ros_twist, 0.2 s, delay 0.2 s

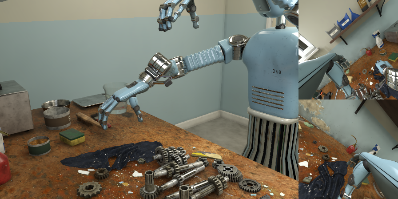R 734 -166 968, -1 0 -100, 97 -23 -1, 108, tips 16 23 126, 25 155 127, 7 155 127, -11 156 122, -28 156 103. L 599 -15 1296, 0 0 -100, -100 0 0, 108, tips 16 -23 126, 25 -155 127, 6 -155 127, -11 -156 122, -28 -156 103. Camera 1185 630 1332, -56 -78 -30, -81 59 -3

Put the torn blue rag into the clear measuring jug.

right_twist: {linear: {x: 0.035, y: 0.023, z: -0.064}, angular: {x: 0.00, y: 0.00, z: 0.00}}
right_gripper: {position: 0.108}
right_thumb: {thumb_x: 0.000, thumb_y: 0.000, thumb_z: 0.000}
right_index: {index_x: 0.000, index_y: 0.000, index_z: 0.000}
right_middle: {middle_x: 0.000, middle_y: 0.000, middle_z: 0.000}
right_ring: {ring_x: 0.000, ring_y: 0.000, ring_z: 0.000}
right_little: {little_x: 0.000, little_y: 0.000, little_z: 0.000}
left_twist: {linear: {x: 0.000, y: 0.000, z: 0.000}, angular: {x: 0.00, y: 0.00, z: 0.00}}
left_gripper: {position: 0.108}
left_thumb: {thumb_x: 0.000, thumb_y: 0.000, thumb_z: 0.000}
left_index: {index_x: 0.000, index_y: 0.000, index_z: 0.000}
left_middle: {middle_x: 0.000, middle_y: 0.000, middle_z: 0.000}
left_ring: {ring_x: 0.000, ring_y: 0.000, ring_z: 0.000}
left_little: {little_x: 0.000, little_y: 0.000, little_z: 0.000}
